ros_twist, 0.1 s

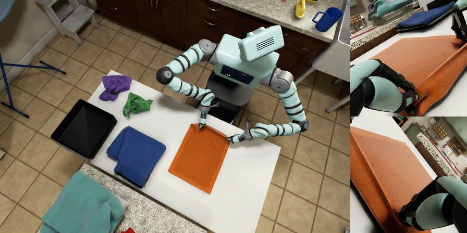R 445 -57 825, 21 5 -98, 94 25 22, 0, tips 10 41 103, 17 34 102, 2 45 108. L 447 124 825, -3 -45 -89, -89 42 -18, 0, tips 16 -44 102, 18 -49 107, 5 -26 98. Base. Camera 896 -36 2014, -34 -16 -93, -45 89 1

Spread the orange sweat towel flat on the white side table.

right_twist: {linear: {x: 0.000, y: 0.000, z: 0.000}, angular: {x: 0.00, y: 0.00, z: 0.00}}
right_gripper: {position: 0.000}
right_thumb: {thumb_x: 0.000, thumb_y: 0.000, thumb_z: 0.000}
right_index: {index_x: 0.000, index_y: 0.000, index_z: 0.000}
right_middle: {middle_x: 0.000, middle_y: 0.000, middle_z: 0.000}
left_twist: {linear: {x: 0.000, y: 0.000, z: 0.000}, angular: {x: 0.00, y: 0.00, z: 0.00}}
left_gripper: {position: 0.000}
left_thumb: {thumb_x: 0.000, thumb_y: 0.000, thumb_z: 0.000}
left_index: {index_x: 0.000, index_y: 0.000, index_z: 0.000}
left_middle: {middle_x: 0.000, middle_y: 0.000, middle_z: 0.000}
cmd_vel: {linear: {x: 0.000, y: 0.000}, angular: {z: 0.00}}
